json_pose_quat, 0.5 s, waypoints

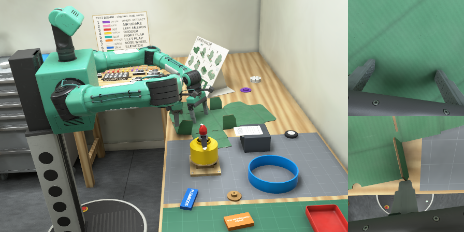R 497 -82 70, -1 -1 -100, 1 -100 1, 0. L 636 64 17, 13 -13 -98, -70 -71 0, 103. Base. Camera 347 -1496 809, 9 89 -44, 99 -13 -7
{"right": {"position": [0.497, -0.082, 0.070], "rotation": [0.007, 1.000, 0.006, -0.004], "gripper": 0.000}, "left": {"position": [0.636, 0.064, 0.017], "rotation": [0.035, 0.921, -0.378, 0.085], "gripper": 0.103}, "base": [0.000, 0.000, 0.000]}

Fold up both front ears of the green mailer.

{"right": {"position": [0.567, -0.082, 0.090], "rotation": [0.002, 1.000, 0.001, -0.006]}, "left": {"position": [0.636, 0.064, 0.007], "rotation": [0.031, 0.921, -0.378, 0.086], "gripper": 0.104}, "base": [0.000, 0.000, 0.001]}
